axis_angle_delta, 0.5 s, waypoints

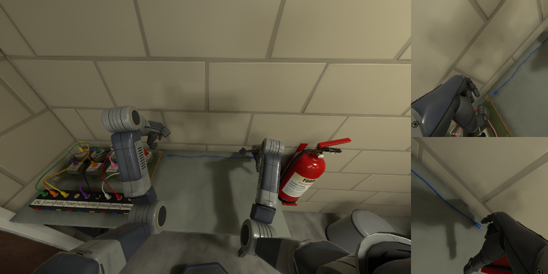R 559 -312 45, -5 -13 -99, 99 -13 -3, 72, tips 15 -12 123, 16 105 124, 6 44 74, -10 40 66, -21 40 59. L 551 160 223, 8 12 -99, -96 28 -4, 10, tips 17 -29 106, 18 -65 108, 6 -43 74, -10 -41 66, -22 -39 60. Base. Camera 118 -7 625, 75 -6 -66, -8 -100 0

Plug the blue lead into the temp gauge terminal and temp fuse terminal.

right position: 1.4 -0.1 -1.6; thumb: 0.0 0.0 0.0; index: 0.0 0.0 0.0; middle: 0.0 0.0 0.0; ring: 0.0 0.0 -0.1; little: 0.0 0.0 0.0
left position: 0.0 0.0 0.0; thumb: 0.0 0.0 0.0; index: 0.0 0.0 0.0; middle: 0.0 0.0 0.0; ring: 0.0 0.0 0.0; little: 0.0 0.0 0.0
base: 0.0 0.0 0.0
